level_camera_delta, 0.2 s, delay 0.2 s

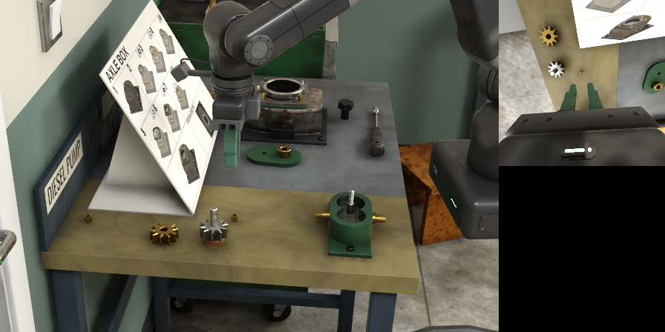R -18 628 1175, 0 100 0, 14 0 99, 21. Base. Camera 1608, 1 48 88, 100 -2 0

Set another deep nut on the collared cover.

R500558499500499500500
